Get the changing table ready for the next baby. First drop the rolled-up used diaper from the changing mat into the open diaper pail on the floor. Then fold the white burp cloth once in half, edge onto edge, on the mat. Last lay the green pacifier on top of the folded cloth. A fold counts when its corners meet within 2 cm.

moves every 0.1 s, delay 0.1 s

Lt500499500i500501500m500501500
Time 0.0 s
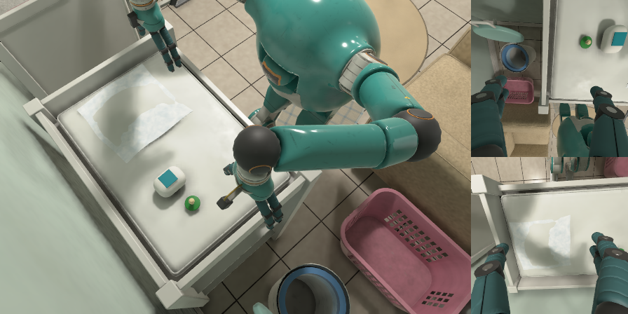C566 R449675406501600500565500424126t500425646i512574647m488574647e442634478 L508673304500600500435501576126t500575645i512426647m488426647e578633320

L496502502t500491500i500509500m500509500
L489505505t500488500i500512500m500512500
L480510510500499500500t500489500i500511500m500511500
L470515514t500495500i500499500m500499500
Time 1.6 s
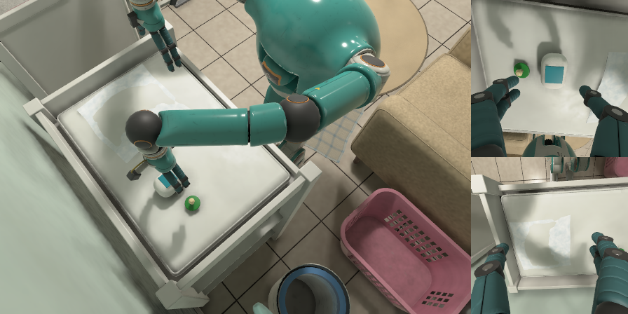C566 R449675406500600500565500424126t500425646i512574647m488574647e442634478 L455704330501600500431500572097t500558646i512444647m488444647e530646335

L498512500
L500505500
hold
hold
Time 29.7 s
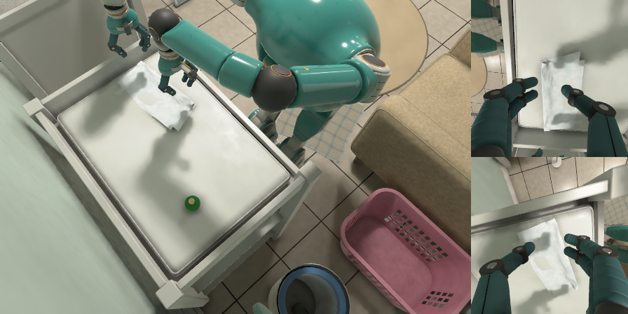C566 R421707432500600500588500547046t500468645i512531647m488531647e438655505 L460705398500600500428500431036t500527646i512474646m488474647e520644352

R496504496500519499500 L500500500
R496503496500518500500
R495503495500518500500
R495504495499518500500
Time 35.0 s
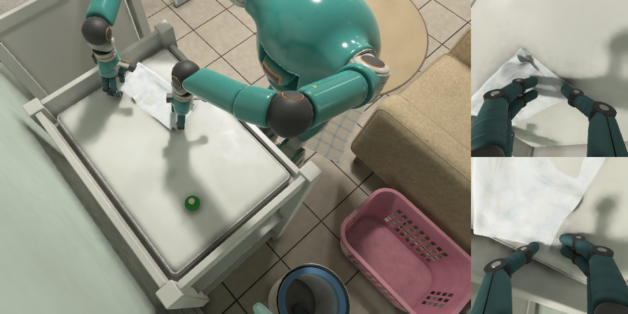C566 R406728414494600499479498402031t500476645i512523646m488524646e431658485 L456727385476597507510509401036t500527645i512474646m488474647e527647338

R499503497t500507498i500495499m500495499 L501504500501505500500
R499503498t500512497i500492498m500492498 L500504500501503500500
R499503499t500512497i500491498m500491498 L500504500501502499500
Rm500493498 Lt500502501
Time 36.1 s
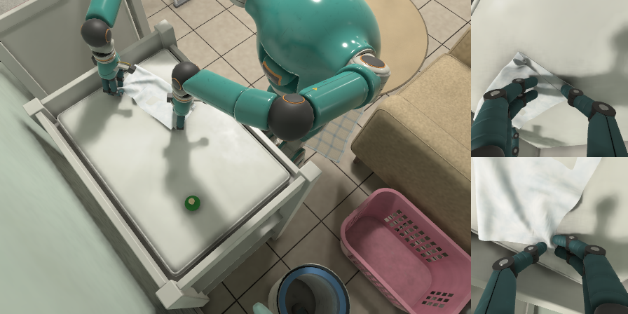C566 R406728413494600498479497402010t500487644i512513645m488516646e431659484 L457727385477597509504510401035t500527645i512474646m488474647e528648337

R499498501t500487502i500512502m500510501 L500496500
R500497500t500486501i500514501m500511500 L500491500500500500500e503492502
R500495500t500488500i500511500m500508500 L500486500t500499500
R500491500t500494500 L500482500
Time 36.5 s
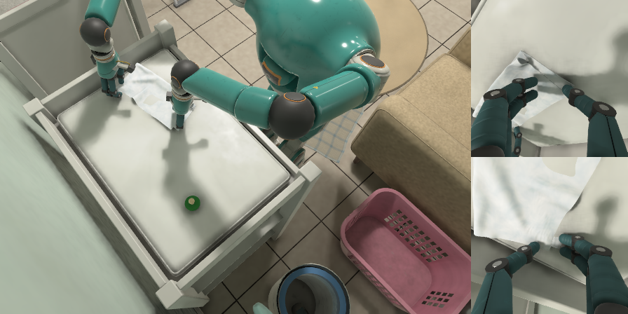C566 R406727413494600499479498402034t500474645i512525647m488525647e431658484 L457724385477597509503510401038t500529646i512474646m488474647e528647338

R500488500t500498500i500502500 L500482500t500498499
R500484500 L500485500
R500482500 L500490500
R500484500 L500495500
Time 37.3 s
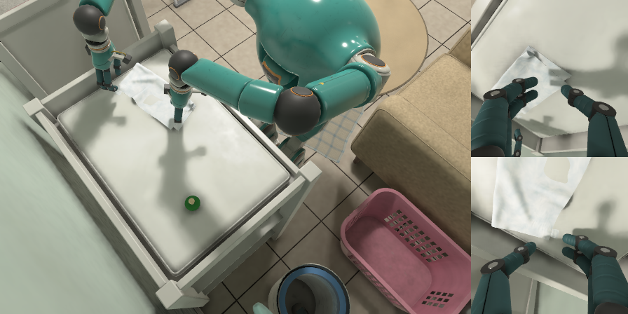C566 R406718413494600499479498402041t500470645i512528647m488528647e432656485 L457717385477597509503510401036t500527645i512474646m488474647e530643338

L499500500500503500500t500507500i500493500m500493500
L499501500499506500500
L499502499499510500500i500495500
L498502499498514499500m500498500
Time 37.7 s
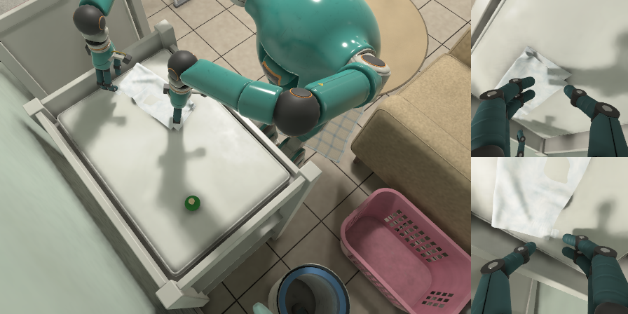C566 R406717413494600499479498402041t500470645i512528647m488528647e432655485 L456717385478597509497509400047t500532645i512468646m488468647e530643338

L497501498498516499500
R500500500 L497501499498518500500
L498502499497518500500
L498502498497518499500
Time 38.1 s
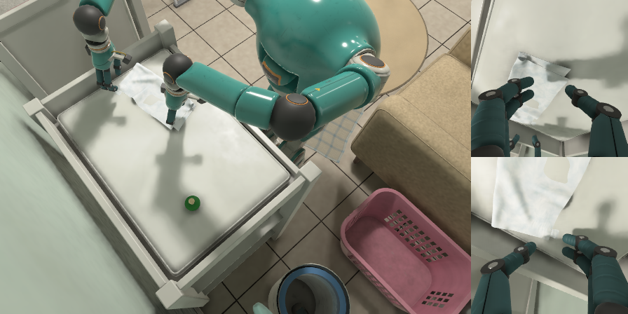C566 R406718413494600499479498402041t500470645i512528647m488528647e432655485 L455717384481598512472506404049t500534645i512468646m488467647e528647337

L497502499497518499500
L497502498498518499500
L498501499498518500500
L498502499497518500500
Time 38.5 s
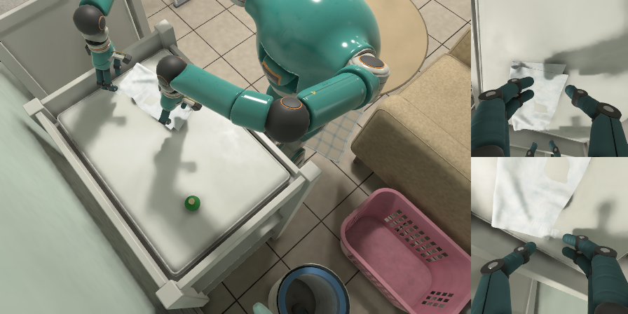C566 R406717413494600499479498402041t500470645i512528647m488528647e432655485 L454718384486598512448503415049t500534645i512468646m488467647e526650337

L497502499497519499500
L497502499498519499500
L497501499498518500500
L498501498497518500500
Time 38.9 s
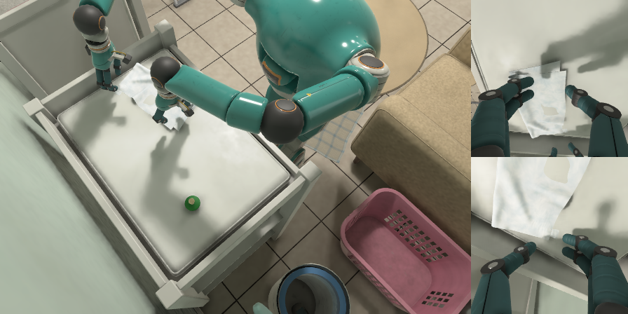C566 R406718413494600499479498402041t500470645i512528647m488528647e432655485 L453719383490599512426501433049t500534645i512468646m488467647e524654338

L498501499497518499500
L497502499497518499500
L497502499497518499500
L498502498497518500500
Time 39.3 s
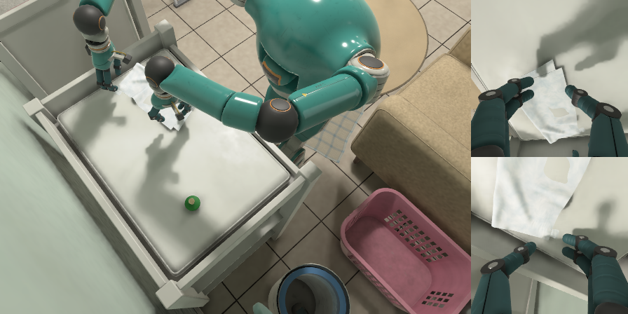C566 R406717413494600499479498402041t500470645i512528647m488528647e432655485 L452719383494599510410499456049t500534645i512468646m488467647e521656340

L498502499498518500500
L497502499498518499500
L497501499497518499500
L498501499497519500500
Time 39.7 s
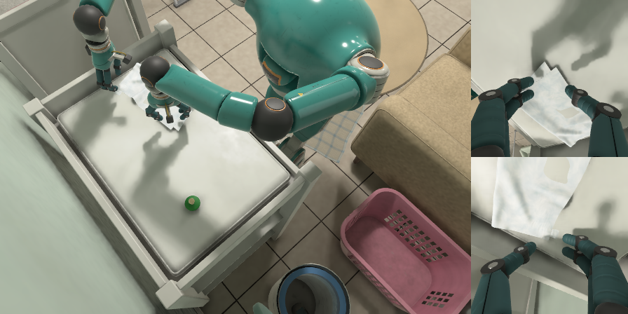C566 R406718413494600499479498402041t500470645i512528647m488528647e432655485 L451720382498600507401499485049t500534645i512468646m488467647e519658343

L498502499498518500500
L498502499498518499500
L498502499497518499500
R500501500 L498502499497518499500
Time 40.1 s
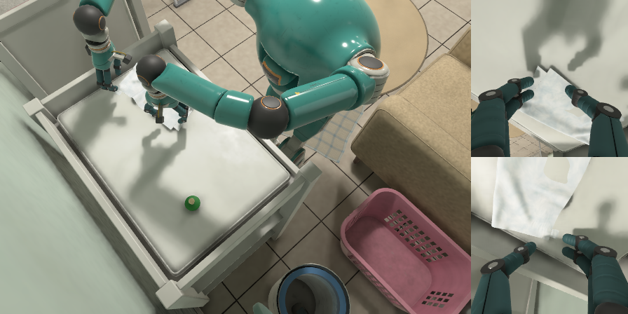C566 R406718413494600499479498402041t500470645i512528647m488528647e432655485 L450721381501600504401500513049t500534645i512468646m488467647e517660345

R500504501500503500500 L498502500498517500500
R501508503500505499500 L498502500498516500500
R501512504500507499500e500501502 L499502500498513500500
R500515504500508499500e500501502 L499503500498509500500
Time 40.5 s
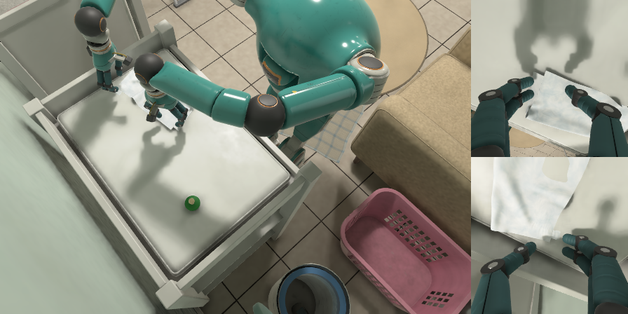C566 R406720414495600499474498403041t500470645i512528647m488528647e432656485 L450722381502600501406501534049t500534645i512468646m488467647e516661346

R500515502500505499500 L499508499499504500500
R500514502 L499513499500501500500
R501514500 L499515499
R500512500 L500513500
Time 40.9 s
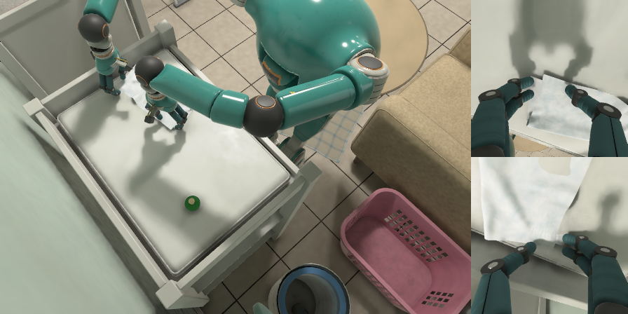C566 R406726415496600499468498405041t500470645i512528647m488528647e432657485 L449726381502600499408502540049t500534645i512468646m488467647e515662347

R500507500 L500508500
hold
hold
Rt500507501
Rt500504502
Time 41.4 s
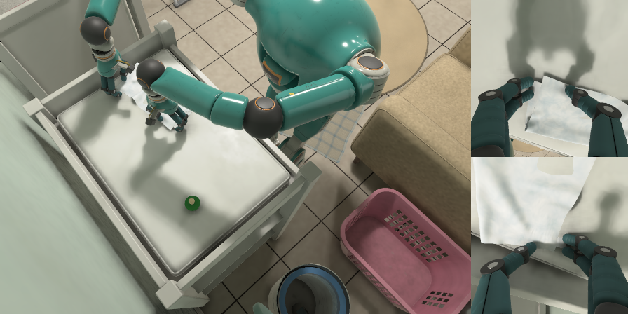C566 R406728415496600500468498405040t500471645i512528647m488528647e431658485 L449728381501600499408501540049t500534645i512468646m488467646e515664346

Rt500504502 Li500499500
Rt500505501
Rt500507501 Lt500501501
Rt500507500
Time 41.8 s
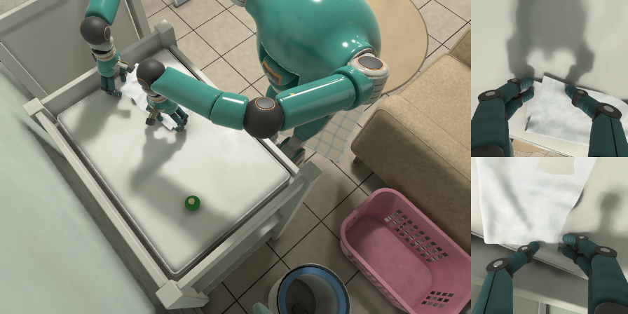C566 R406728415496600500468499405035t500476647i512528647m488528647e431658485 L449728381501600499408501540049t500534645i512467646m488467646e515664346

Rt500508500 Li500499501
Rt500508499
Rt500507499
L500504500
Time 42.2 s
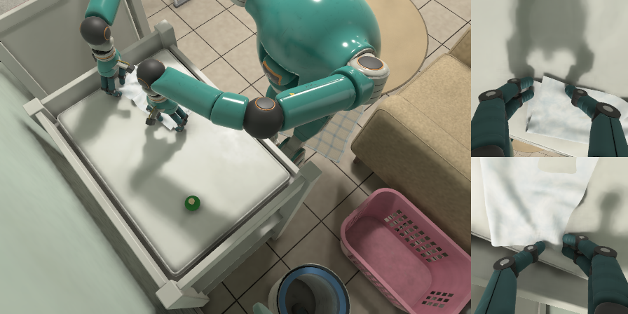C566 R406728415496600500468499405025t500486646i512528647m488528647e431658485 L449727381501600500408501540049t500533646i512467647m488467646e515664346

Lm500499500
hold
Lt500491500
Lt500496502
Lt500496502
